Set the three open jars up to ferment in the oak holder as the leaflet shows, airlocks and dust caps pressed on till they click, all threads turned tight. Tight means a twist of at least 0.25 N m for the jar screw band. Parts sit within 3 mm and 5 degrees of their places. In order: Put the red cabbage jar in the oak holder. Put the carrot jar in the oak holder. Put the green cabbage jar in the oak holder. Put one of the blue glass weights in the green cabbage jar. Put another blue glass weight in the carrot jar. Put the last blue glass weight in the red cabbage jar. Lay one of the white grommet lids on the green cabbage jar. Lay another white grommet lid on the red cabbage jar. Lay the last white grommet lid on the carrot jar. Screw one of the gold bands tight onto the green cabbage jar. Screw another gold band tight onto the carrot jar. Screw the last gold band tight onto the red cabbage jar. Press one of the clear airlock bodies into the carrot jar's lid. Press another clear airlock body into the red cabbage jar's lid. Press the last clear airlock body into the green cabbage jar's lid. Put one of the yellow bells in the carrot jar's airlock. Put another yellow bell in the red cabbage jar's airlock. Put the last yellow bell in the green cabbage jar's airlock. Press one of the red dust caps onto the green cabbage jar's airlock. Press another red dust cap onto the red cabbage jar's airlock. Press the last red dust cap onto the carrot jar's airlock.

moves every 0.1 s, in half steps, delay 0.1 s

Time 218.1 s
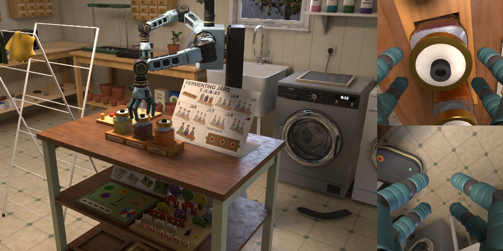C520 R428615870500600500467500594022t519481631i519519631m481519631r481481631e491539910 L449636653500600500571500570076t519546631i519454631m481454631r481545631e522568674

L501442555
Re497500500 L501454586t500494500i500506500m500506500r500494500e514504500
L499472613t500488500i500512500m500512500r500488500
L499484627t500488500m500512500r500488500
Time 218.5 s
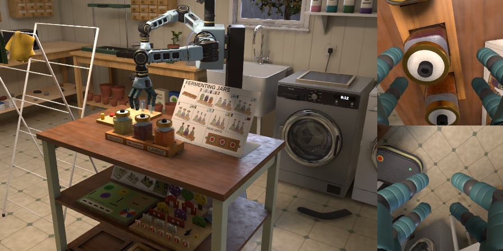C520 R428615870500600500467500594022t519481631i519519631m481519631r481481631e491539910 L449626663500600499571501570071t519543631i519456631m481457631r481543631e525567674

L500498634t500488500i500511500m500512500r500488500
L500506634t500488500i500512500m500512500r500488500
L500512634t500498500i500503500m500503500r500497500
L500514634t500495499i500509499m500508499r500491499
